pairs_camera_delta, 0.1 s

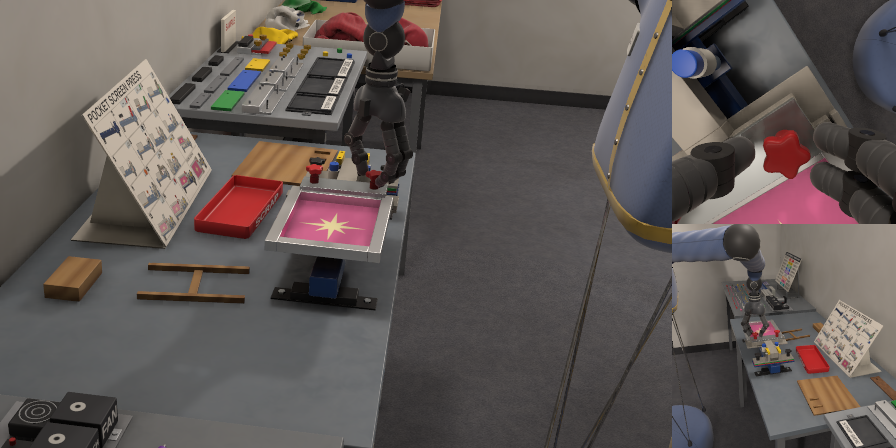R 76 -105 1754, -5 91 42, 71 33 -63, 39, tips 0 -32 177, 15 30 178, -15 30 178. Base. Camera 801, 5 -91 -42

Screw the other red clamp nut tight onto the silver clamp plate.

position x=+0 y=-3 z=-1 grip=+3 thumb thumb_x=+0 thumb_y=-4 thumb_z=+0 index index_x=+0 index_y=+4 index_z=+0 middle middle_x=+0 middle_y=+4 middle_z=+0 | base forward=+0 left=+0 turn_left=+0.0
